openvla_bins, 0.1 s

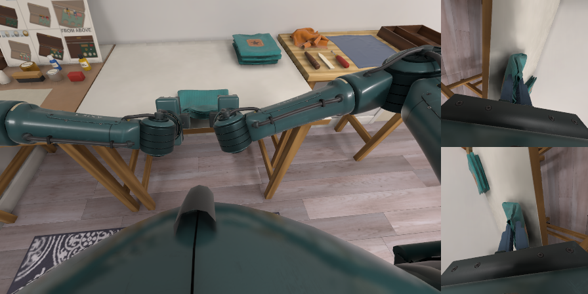R 14 -104 535, -4 -37 93, 2 93 37, 7. L -124 -98 531, -4 -37 93, -2 -93 -38, 8. Base. Head -6 52. Camera 1211, 0 -62 -78

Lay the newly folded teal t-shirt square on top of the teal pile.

128 123 125 121 129 128 9 128 123 124 121 127 127 18 128 128 128 128 128
